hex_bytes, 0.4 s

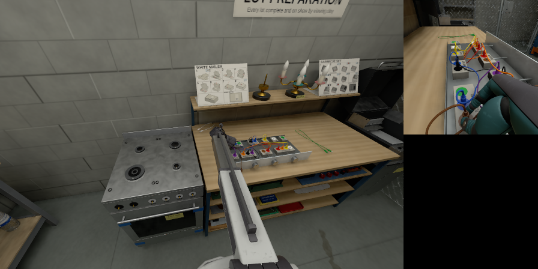R 236 765 885, 14 82 55, 94 5 -33, 0, tips 15 38 121, 17 57 121, 7 32 70, -8 28 65, -17 31 57. Base. Camera 826, 0 61 79, 100 0 0

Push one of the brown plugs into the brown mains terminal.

7EB7FF839800800800FFF800800800800800800800800800800800800800800800800800800
